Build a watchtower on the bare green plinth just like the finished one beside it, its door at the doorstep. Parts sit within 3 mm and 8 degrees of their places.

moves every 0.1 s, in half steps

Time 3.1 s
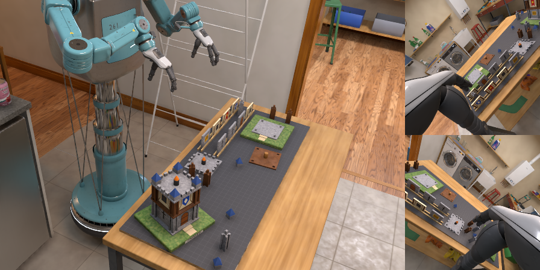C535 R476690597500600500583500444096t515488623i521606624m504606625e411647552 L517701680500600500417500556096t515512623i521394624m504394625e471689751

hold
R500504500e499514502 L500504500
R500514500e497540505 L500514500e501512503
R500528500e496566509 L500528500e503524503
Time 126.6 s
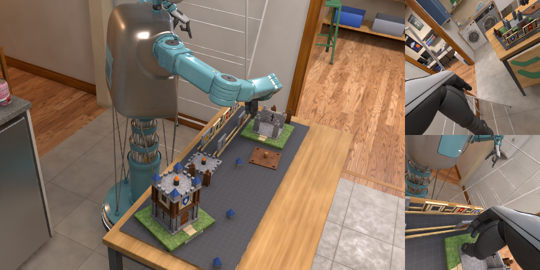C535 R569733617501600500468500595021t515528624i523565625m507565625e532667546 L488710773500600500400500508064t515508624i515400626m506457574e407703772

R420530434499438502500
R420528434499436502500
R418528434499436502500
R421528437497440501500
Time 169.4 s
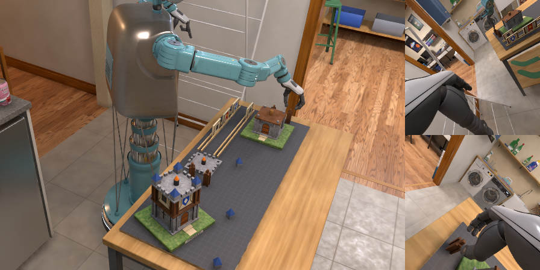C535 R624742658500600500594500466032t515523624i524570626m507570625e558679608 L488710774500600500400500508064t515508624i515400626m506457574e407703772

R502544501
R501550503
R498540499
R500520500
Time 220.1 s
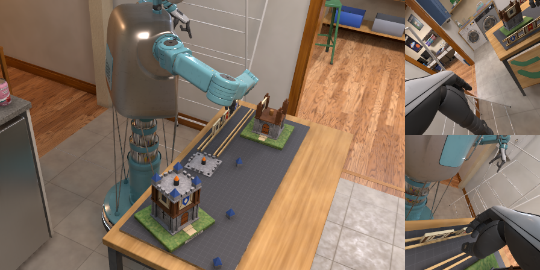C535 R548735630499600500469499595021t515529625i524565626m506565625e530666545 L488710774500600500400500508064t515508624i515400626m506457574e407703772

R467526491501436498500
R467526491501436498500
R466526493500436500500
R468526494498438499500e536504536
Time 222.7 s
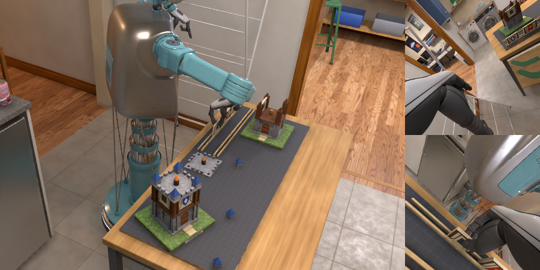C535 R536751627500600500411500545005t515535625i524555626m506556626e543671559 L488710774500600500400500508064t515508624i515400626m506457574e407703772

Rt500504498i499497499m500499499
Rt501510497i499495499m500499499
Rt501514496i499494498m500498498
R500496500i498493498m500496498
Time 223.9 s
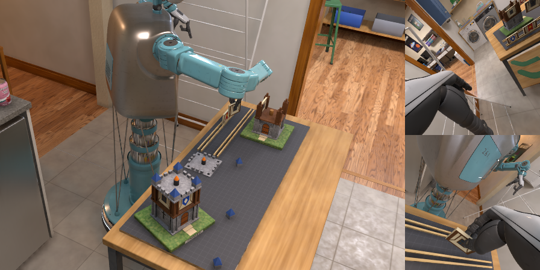C535 R556725632500600500441500581004t515537625i524555626m507556625e540662554 L488710774500600500400500508064t515508624i515400626m506457574e407703772

R589410521500562500500e502466505
R589420521500560500500e508464512
R587436522500560500500
R587456522500562500500
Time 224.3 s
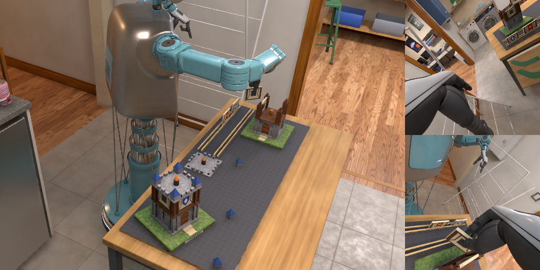C535 R575708636499600500482500598004t515537625i524555626m507556625e541656556 L488710774500600500400500508064t515508624i515400626m506457574e407703772

R588468523500562500500
R589476521501562498500
R588484523501562498500e518474533
R577504520500554500500e518478533
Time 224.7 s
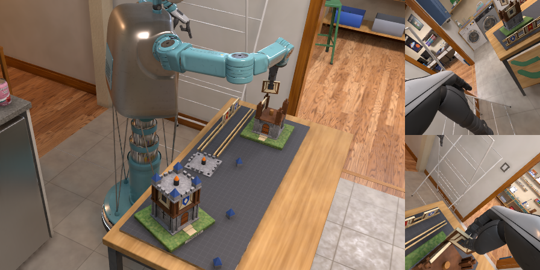C535 R594703641499600501527500596004t515537625i524555626m507556625e545651562 L488710773500600500400500507064t515508624i515400626m506457574e407703772

R553530514498538499500e516492527
R530542507499522497500
R510534502
R502518501
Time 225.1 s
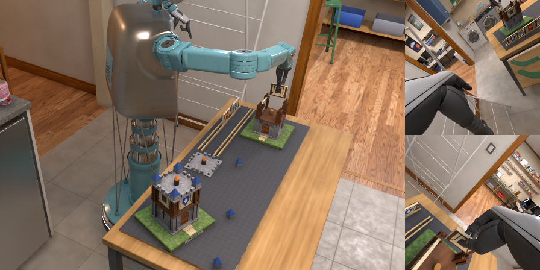C535 R602709643500600500545500589004t515537625i524555626m507556625e547651566 L488710774500600500400500508064t515508624i515400626m506457574e407703772

R498508499500500500500
hold
hold
hold
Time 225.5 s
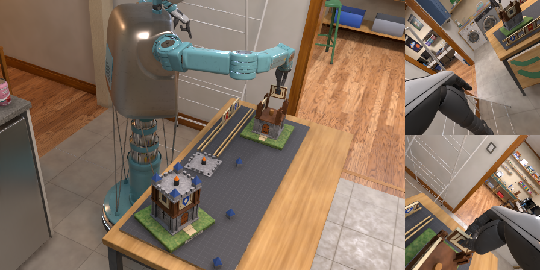C535 R602710643500600500545500589004t515537625i524555626m507556625e547652566 L488710774500600500400500508064t515508624i515400626m506457574e407703772

R500502500504508502500
R500504500505514504500
R501504498503510503500
hold
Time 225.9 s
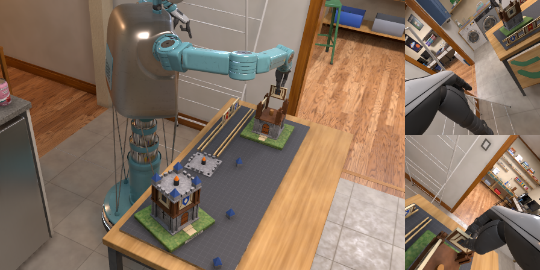C535 R602710643498600503551499586004t515537625i524555626m507556625e547652565 L488710774500600500400500508064t515508624i515400626m506457574e407703772

R500506500
R500508500
R500510500
R500510500
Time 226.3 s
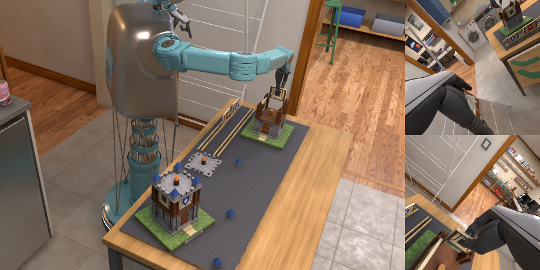C535 R602712643498600503551499586004t515537625i524555626m507556625e547652565 L488710774500600500400500508064t515508624i515400626m506457574e407703772

Rt503511496m499495497
hold
hold
hold
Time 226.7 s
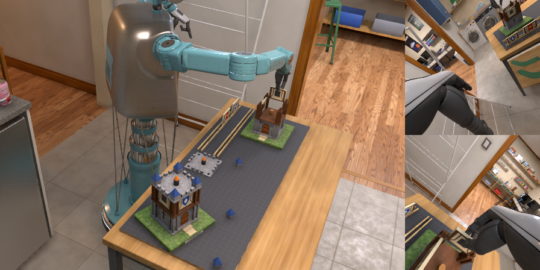C535 R601712643498600503551499586004t515537624i524555626m506556625e547653565 L488710774500600500400500508064t515508624i515400626m506457574e407703772

R502508501502498501500
R502516501
R500532500
R500546500
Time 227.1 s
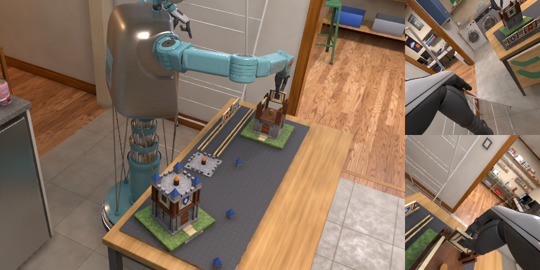C535 R602717643498600503550498586004t515537624i524555626m506556625e548655565 L488710774500600500400500508064t515508624i515400626m506457574e407703772

R500554500e507516508
R500548500e506512507
R500534500
R500518500
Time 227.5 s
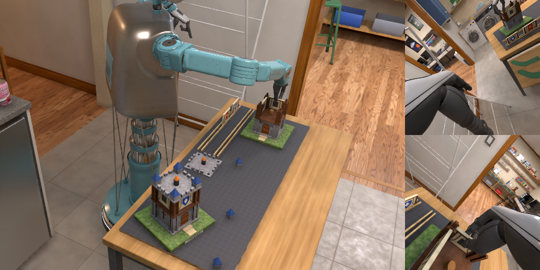C535 R602726643498600503550498587004t515537624i524555626m506556625e549658566 L488710774500600500400500508064t515508624i515400626m506457574e407703772

R500508500
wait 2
Rt501505499i500497499m500498500
Rt500499500i500499500m500499500
Ri500501500m500501500
Rt500499500i499502500m500502500
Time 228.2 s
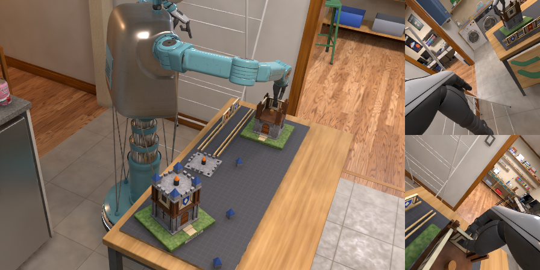C535 R602726643498600503550498586006t515535625i524555626m506556625e549658567 L488710774500600500400500508064t515508624i515400626m506457574e407703772

Rt500499500i500503500m500503500
Rt500498500i500503500m500503500
Rt500493500i500510499m500507500
Rt500494500i500508499
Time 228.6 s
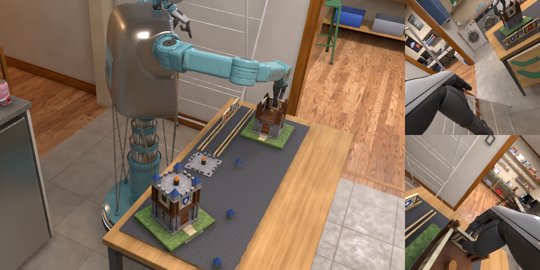C535 R602727643498600503550498586016t515531625i524562626m506562625e549658567 L488710774500600500400500508064t515508624i515400626m506457574e407703772

R500500500t500497500
Rt500499500i500501500
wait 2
R499496502498498499500
R497490503495496497500
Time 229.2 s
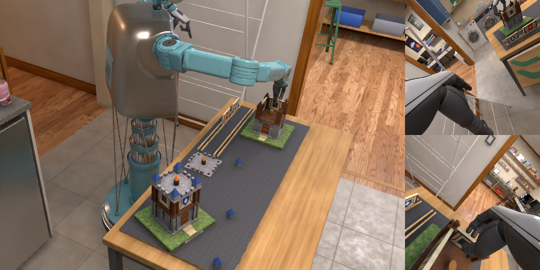C535 R602727643498600503550499587021t515529625i524565626m506565625e549658567 L488710774500600500400500508064t515508624i515400626m506457574e407703772

R489472510494488495500
R478454519496476498500
R465448528500462500500
R455456534500448500500
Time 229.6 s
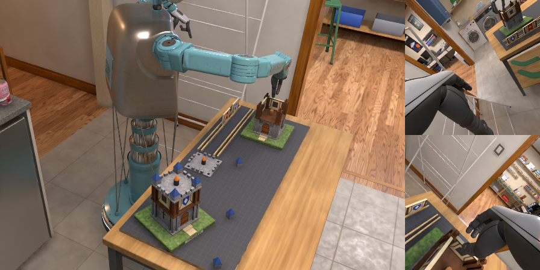C535 R597718647500600500535500594021t515529625i524565626m506565625e549656567 L488710774500600500400500508064t515508624i515400626m506457574e407703772

R448472540500442500500
R450490541500442500500e517508530
R450512541500442500500e519514535
R451532539499442502500e519520540
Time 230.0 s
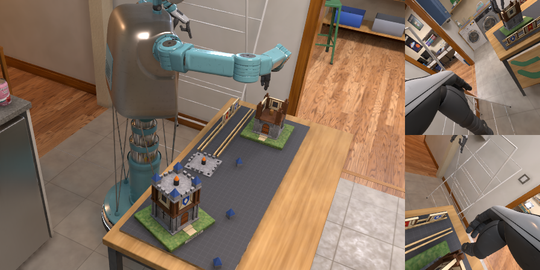C535 R587716655500600500493500600021t515529625i524565626m506565625e552658573 L488710774500600500400500507064t515508624i515400626m506457574e407703772

R449548538501444503500e522530548
R448556540502444501500e519536549
R448560540500442500500e519538555
R450558541500442500500e517536563
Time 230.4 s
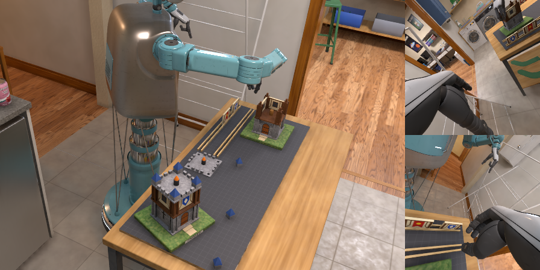C535 R576727664499600500453500588021t515529625i524565626m506565625e557664584 L488710773500600500400500508064t515508624i515400626m506457574e407703772

R448560540500442500500e514538566
R448560540500442500500e510538573
R452558537500444500500e506536573
R457550535501452498500
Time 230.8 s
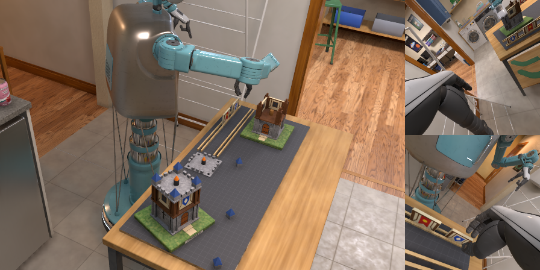C535 R565739672499600500421499561021t515529625i524565626m506565625e559672599 L488710774500600500400500507064t515508624i515400626m506457574e407703772

R466538526501464498500
R480522515500478500500
R492510507500490500500
R497504501500496500500
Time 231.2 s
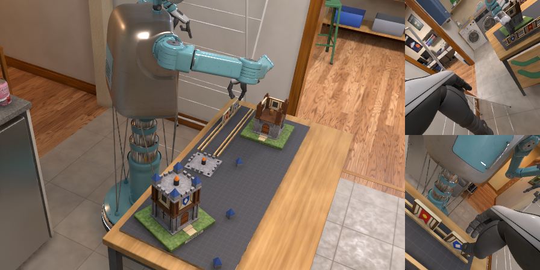C535 R561745676500600500411500545021t515529625i524565626m506565625e559676606 L488710774500600500400500508064t515508624i515400626m506457574e407703772

hold
hold
hold
R502514501
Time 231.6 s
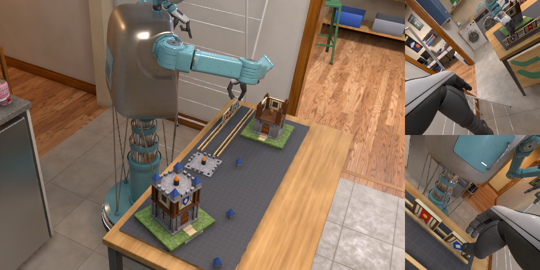C535 R560745676500600500410500544021t515529625i524565626m506565625e559676606 L488710774500600500400500508064t515508624i515400626m506457574e407703772

R504528502501502498500
R502532501
R500526500
R500514500
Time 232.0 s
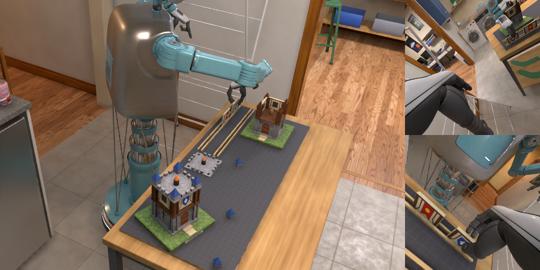C535 R561751676500600500411500545021t515529625i524565626m506565625e558680607 L488710774500600500400500508064t515508624i515400626m506457574e407703772

hold
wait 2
Rt500506500i500494500m500495500
hold
Rt500506500i500494500m500495500
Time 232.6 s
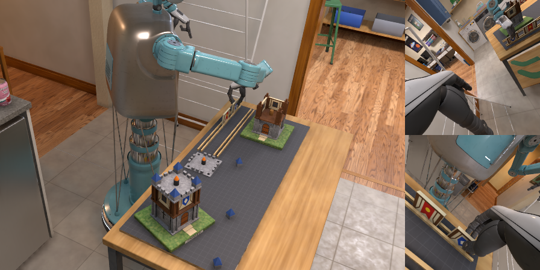C535 R561751676500600500411500545012t515533625i524560626m506561625e558680607 L488710774500600500400500508064t515508624i515400626m506457574e407703772

Rt500505500i500494500m500495500
Rt500505500i500494500m500495500
Rt500505500i500493500m500495500
Rt500502499i500497499m500499500
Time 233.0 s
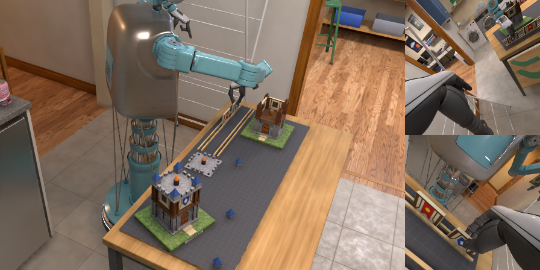C535 R561751676500600500411500545005t515536625i525555627m506556626e558680607 L488710774500600500400500508064t515508624i515400626m506457574e407703772

Rt501506498i499496498m500499499
Rt501511496i498496497m500497498
Rt501513496i498494498m500496498
R500496500
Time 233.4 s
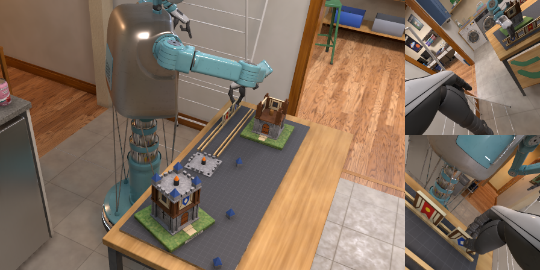C535 R561751676500600500411500545004t515537624i524556626m507556625e558680607 L488710774500600500400500508064t515508624i515400626m506457574e407703772

R500488500i499493498
R503466493499506502500e504474486
R510438483499516502500
R523414464500532500500
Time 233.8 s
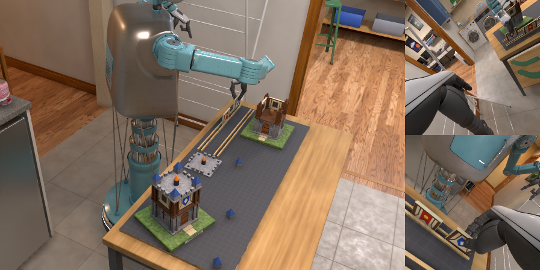C535 R562742674500600500415500552004t515537624i525555626m507557625e559675604 L488710774500600500400500508064t515508624i515400626m506457574e407703772

R534402441500548500500
R542396427500560500500t502511496m499495497e485436385
R543398425500564500500e475436392
R542400427499562502500e465444400
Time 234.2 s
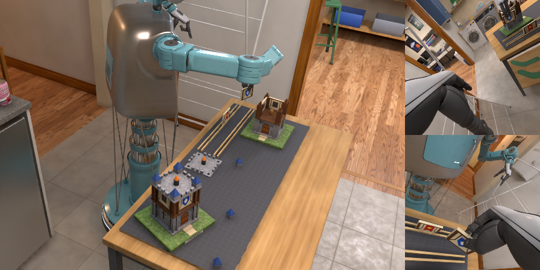C535 R571720659500600500445500583003t515537624i525555626m506556625e556663581 L488710773500600500400500508064t515508624i515400626m506457574e407703772

R542400427499562502500
R542414427500562500500
R542438427500562500500
R542460427500562500500
